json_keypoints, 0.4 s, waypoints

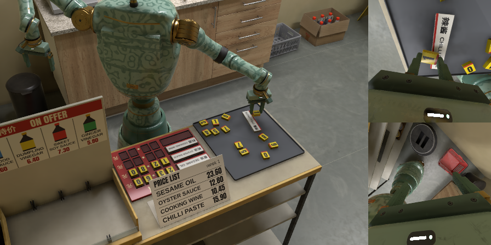R 273 -388 1100, 0 0 -100, 0 -100 0, 110. L 49 608 860, 0 1 -100, 37 -93 -1, 39. Base. Camera 1574 554 2140, -72 -15 -68, -22 97 3
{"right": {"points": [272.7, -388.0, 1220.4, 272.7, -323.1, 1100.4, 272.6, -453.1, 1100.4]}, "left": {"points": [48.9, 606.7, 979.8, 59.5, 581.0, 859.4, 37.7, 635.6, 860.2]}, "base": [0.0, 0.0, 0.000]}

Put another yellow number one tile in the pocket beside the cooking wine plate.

{"right": {"points": [273.1, -388.2, 1220.1, 273.0, -323.1, 1100.2, 272.9, -453.1, 1100.1]}, "left": {"points": [154.7, 513.4, 981.2, 155.4, 503.6, 861.2, 154.4, 523.6, 861.3]}, "base": [0.2, -0.1, 0.000]}
